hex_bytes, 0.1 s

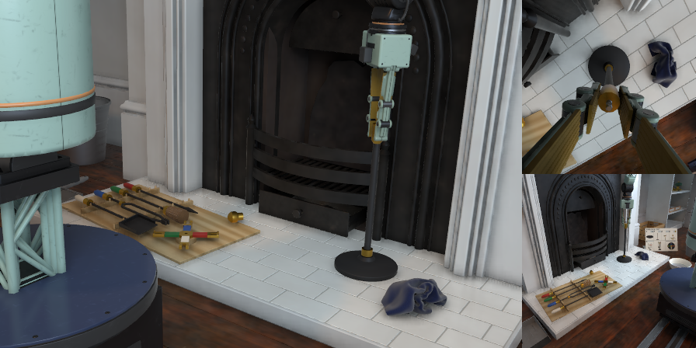R 308 360 1562, 0 100 0, 22 0 -98, 29. Base. Camera 794, 1 30 95, 100 -3 0

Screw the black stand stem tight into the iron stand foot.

800800800803800A07FFB800800800
